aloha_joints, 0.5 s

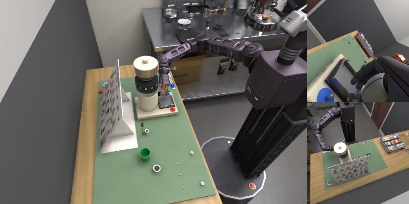R joints 67 65 -83 78 144 -62 -106, 488 -256 876, 22 32 -92, -3 95 33, 14, tips 13 26 104, 20 53 105, 5 53 105, -8 34 55, -18 33 50. Torso joints 632. Base. Camera 684 538 1665, -11 -68 -73, -98 18 -2
[1.163, 1.142, -1.442, 1.362, 2.516, -1.079, -1.852, 0.18, 0.013, 0.026, 0.104, 0.020, 0.053, 0.105, 0.005, 0.053, 0.105, -0.008, 0.034, 0.055, -0.018, 0.033, 0.050, 0.632, 0.000, 0.000, 0.000]

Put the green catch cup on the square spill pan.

[1.205, 1.267, -1.426, 1.638, 2.462, -0.993, -1.690, 0.76, 0.013, 0.002, 0.104, 0.020, 0.076, 0.105, 0.005, 0.077, 0.105, -0.008, 0.034, 0.055, -0.017, 0.033, 0.050, 0.632, 0.000, 0.000, 0.000]
